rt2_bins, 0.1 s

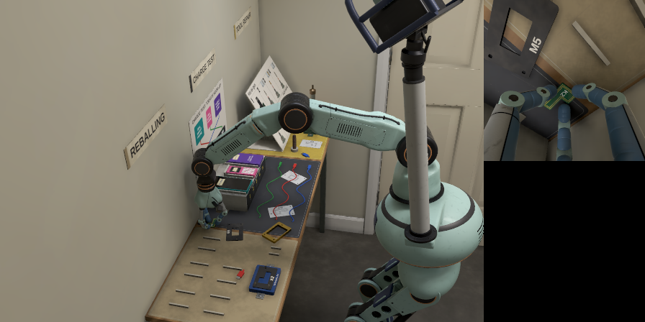R 590 231 795, 0 -1 -100, 91 42 0, 24, tips 0 -20 146, 18 10 147, -18 10 146. Base. Camera -209 1445 1958, 40 -74 -54, -90 -44 -6

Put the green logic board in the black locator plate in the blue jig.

0 128 127 128 128 128 129 224 128 130 128 127 127 128 130 127 128 128 128 128
